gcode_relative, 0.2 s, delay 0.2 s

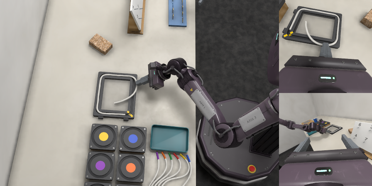R 504 -248 221, 30 94 -15, 93 -32 -17, 110. L 626 127 30, 71 22 -67, 30 -95 0, 0. Camera 477 867 1467, 8 -43 -90, -97 -26 3

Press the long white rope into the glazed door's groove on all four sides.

T2 G91 G1 X7.3 Y-0.6 Z-0.6 A0.0 B0.0 C0.0 S0.2
